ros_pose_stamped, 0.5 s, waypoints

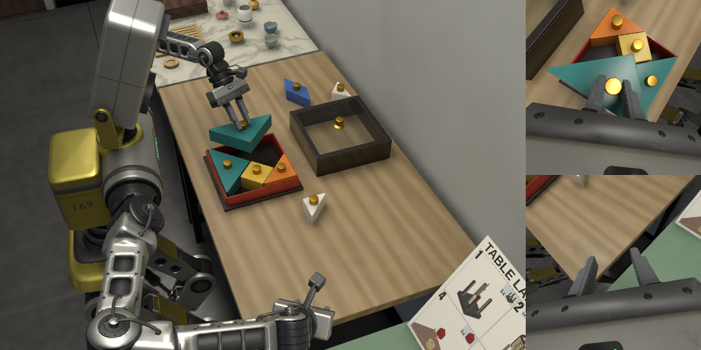R 365 -409 157, 35 61 -71, 87 -50 0, 51. L 348 230 143, 27 -51 -82, -88 -47 0, 24. Base. Camera 170 -1044 1192, 13 70 -70, 98 -22 -4
right_pose: {position: {x: 0.3655, y: -0.4095, z: 0.1574}, orientation: {x: -0.799, y: -0.463, z: -0.332, w: 0.191}}
right_gripper: {position: 0.0507}
left_pose: {position: {x: 0.3482, y: 0.2304, z: 0.1428}, orientation: {x: 0.818, y: -0.489, z: 0.260, w: 0.156}}
left_gripper: {position: 0.0238}
base: {forward: 0.0000, left: 0.0000, turn_left: 0.000}

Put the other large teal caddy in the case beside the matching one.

right_pose: {position: {x: 0.3655, y: -0.4090, z: 0.1572}, orientation: {x: -0.799, y: -0.463, z: -0.332, w: 0.191}}
left_pose: {position: {x: 0.3483, y: 0.2304, z: 0.1151}, orientation: {x: 0.818, y: -0.489, z: 0.260, w: 0.156}}
left_gripper: {position: 0.0098}
base: {forward: -0.0001, left: 0.0000, turn_left: 0.000}
